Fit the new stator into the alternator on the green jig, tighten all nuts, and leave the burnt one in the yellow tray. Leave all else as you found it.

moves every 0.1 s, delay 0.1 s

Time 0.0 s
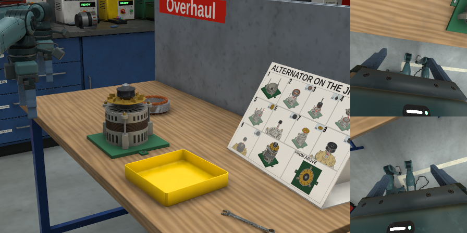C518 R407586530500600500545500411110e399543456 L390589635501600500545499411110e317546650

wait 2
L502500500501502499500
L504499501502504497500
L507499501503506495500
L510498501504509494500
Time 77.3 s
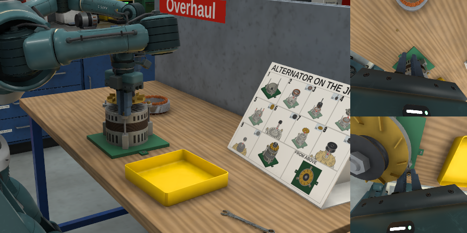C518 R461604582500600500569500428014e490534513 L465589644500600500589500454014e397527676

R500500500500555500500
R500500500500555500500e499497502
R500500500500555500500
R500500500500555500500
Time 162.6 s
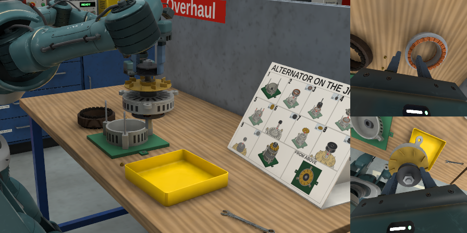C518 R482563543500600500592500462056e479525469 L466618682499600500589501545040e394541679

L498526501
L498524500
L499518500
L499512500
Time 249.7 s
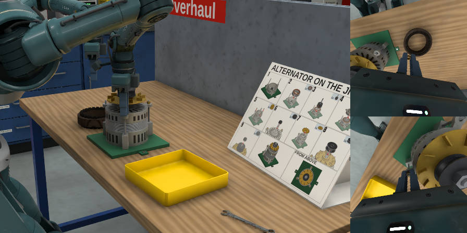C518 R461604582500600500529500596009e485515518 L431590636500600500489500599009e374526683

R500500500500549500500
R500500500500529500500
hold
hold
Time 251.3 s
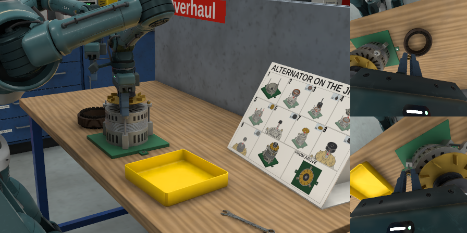C518 R461604582500600500451500587014e486519517 L431590636500600500489500599009e374526683

R500500500500445501500
R500500500500445500500e502505498
R500500500500445500500
R500500500500445500500
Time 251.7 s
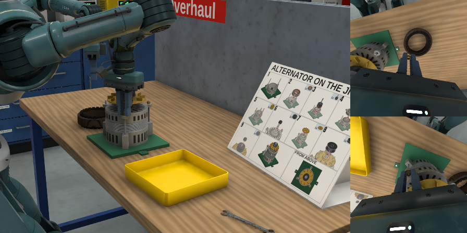C518 R461604582500600500403500525014e487522516 L431590636500600500489500599009e374526683

R500500500500445500500
R500500500500445500500e501504499
R500500500500445500500
R500500500500445501500
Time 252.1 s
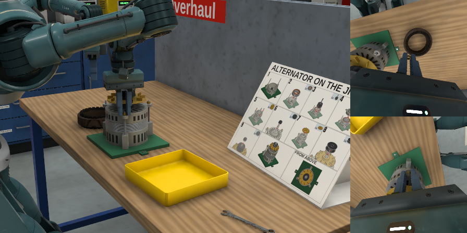C518 R461604582500600500415500448014e488524515 L431590636500600500489500599009e374526683

R500500500500445501500e502504497
R500500500500445500500
R500500500500444500500
R500500500500445500500
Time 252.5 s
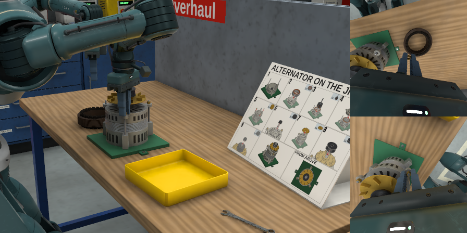C518 R461604582500600500479500402014e489527515 L431590636500600500489500599009e374526683

R500500500500445500500e501503499
R500500500500445500500
R500500500500445500500
R500500500500445500500e501503499
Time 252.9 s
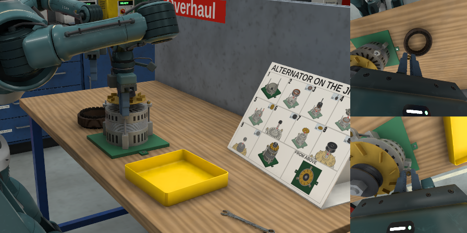C518 R461604582500600500556500417014e489529514 L431590636500600500489500599009e374526683

R500500500500445500500
R500501500500461500500
R500501500500483500500
hold
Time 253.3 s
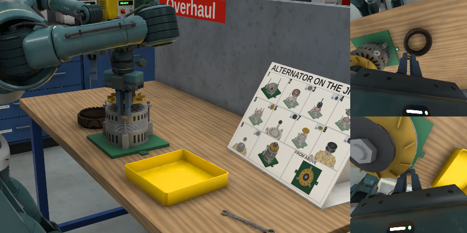C518 R461604582500600500595500467014e490530514 L431590636500600500489500599009e374526683

hold
R500500500500500500486
hold
hold
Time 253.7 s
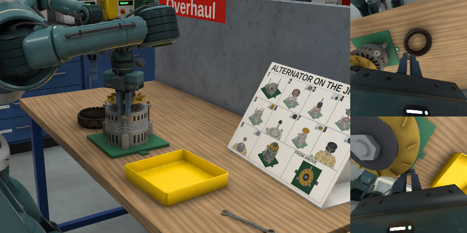C518 R461604582500600500595500468009e490530514 L431590636500600500489500599009e374526683

hold
R500500500500507500500
R500500500500527500500e499496501
R500500500500546500500
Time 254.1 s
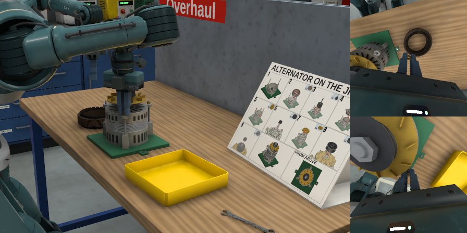C518 R461604582500600500588500453009e489529514 L431590636500600500489500599009e374526683

R500500500500554500500
R500500500500555500500e499495501
R500500500500556500500
R500500500500556500500
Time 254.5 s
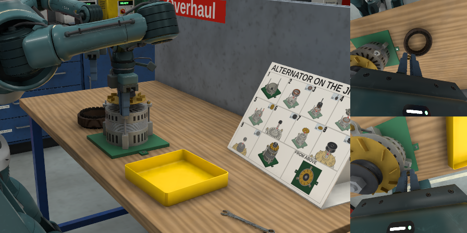C518 R461604582500600500528500404009e489527514 L431590636500600500489500599009e374526683

R500500500500556500500
R500500500500555500500e498493502
R500500500500556500500
R500500500500556500500
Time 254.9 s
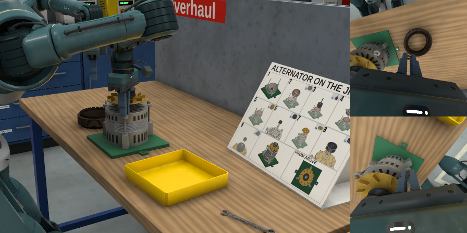C518 R461604582500600500449500414009e488525515 L431590636500600500489500599009e374526683

R500500500500556500500
R500500500500555500500e498493502
R500500500500556500500
R500500500500556500500
